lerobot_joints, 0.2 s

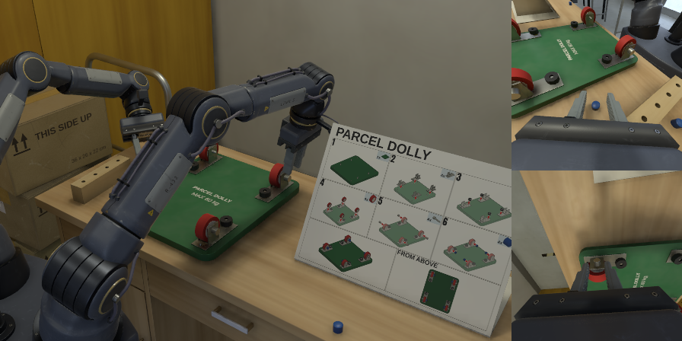R joints -8 54 -30 41 16 88 -101, 639 -239 847, 0 22 -98, -100 0 0, 28. L joints 8 56 7 57 19 97 56, 527 116 801, -46 -67 -58, -83 56 0, 37. Torso joints 337. Base. Camera -411 -912 1550, 70 52 -50, 59 -81 -2
{"right_j1.pos": -8.0, "right_j2.pos": 53.6, "right_j3.pos": -29.6, "right_j4.pos": 40.9, "right_j5.pos": 16.4, "right_j6.pos": 87.9, "right_j7.pos": -100.6, "right_grip.pos": 26, "left_j1.pos": 7.7, "left_j2.pos": 56.5, "left_j3.pos": 7.0, "left_j4.pos": 56.8, "left_j5.pos": 18.6, "left_j6.pos": 97.1, "left_j7.pos": 56.1, "left_grip.pos": 34, "t1.pos": 337.0, "forward.pos": 0.0, "left.pos": 0.0, "turn_left.pos": 0.0}

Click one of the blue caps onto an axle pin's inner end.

{"right_j1.pos": -8.0, "right_j2.pos": 53.6, "right_j3.pos": -29.6, "right_j4.pos": 40.8, "right_j5.pos": 16.4, "right_j6.pos": 87.9, "right_j7.pos": -100.6, "right_grip.pos": 26, "left_j1.pos": 7.8, "left_j2.pos": 56.6, "left_j3.pos": 7.0, "left_j4.pos": 56.8, "left_j5.pos": 18.5, "left_j6.pos": 97.0, "left_j7.pos": 55.9, "left_grip.pos": 34, "t1.pos": 337.0, "forward.pos": 0.0, "left.pos": 0.0, "turn_left.pos": 0.0}
